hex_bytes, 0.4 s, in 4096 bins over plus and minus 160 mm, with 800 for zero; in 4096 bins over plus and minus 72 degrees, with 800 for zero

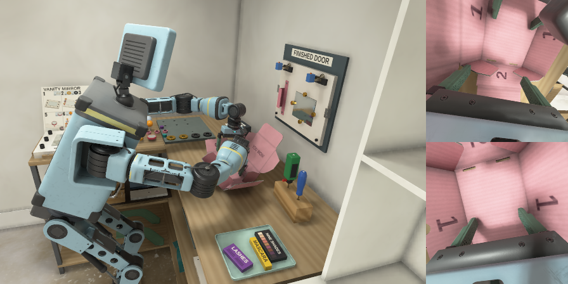R 113 711 1147, -11 93 35, 95 0 30, 89. L 106 636 1271, -13 99 -5, -95 -14 -29, 110. Base. Camera 1549, 2 43 90, 100 -4 0

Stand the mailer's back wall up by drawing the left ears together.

80080080080080080030C8019D086785A7FA7FF01F800800800
